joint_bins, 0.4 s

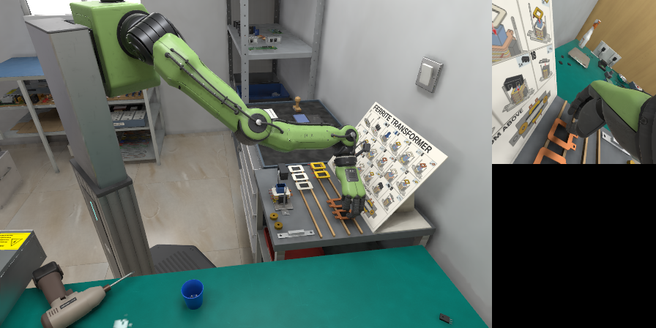R joints 26 42 47 -90 100, 389 -637 894, -3 0 -100, -58 -82 2, 14, tips 15 32 124, 24 62 125, 6 62 125, -10 40 66. Torso joints 821. Base. Camera -315 -951 1519, 56 63 -54, 74 -67 -1

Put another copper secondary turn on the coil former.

115 124 132 147 147 39 128 128 128 128 128 128 128 128 128 128 128 128 128 128 128 128
